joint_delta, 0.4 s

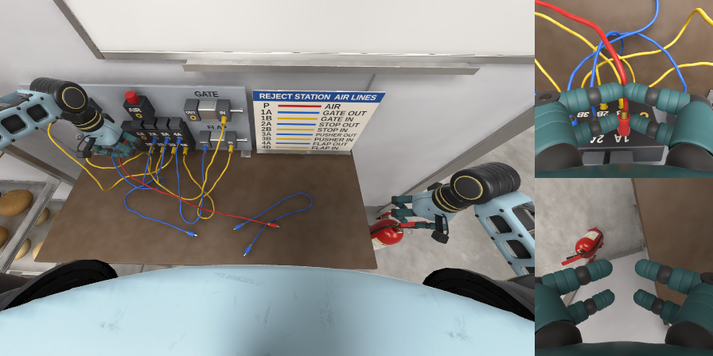R joints -38 51 25 131 55 -95 -55, 288 -385 131, 0 0 -100, 29 96 0, 20, tips 19 -18 109, 19 18 109, -19 18 109, -19 -18 109. L joints 81 74 -97 86 89 -73 -82, 468 452 159, 1 -1 -100, 7 100 -1, 0, tips 19 6 107, 19 -8 107, -19 -11 107, -19 12 107. Torso joints 834. Base. Head 1 62. Camera 116 2 676, 47 1 -88, 2 -100 0

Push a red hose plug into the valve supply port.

R498499502501500500500501t500499499i500500500m500500500r500500500 L412386497277538590433500t500490491i500516486m500516487r500483487 B500500500
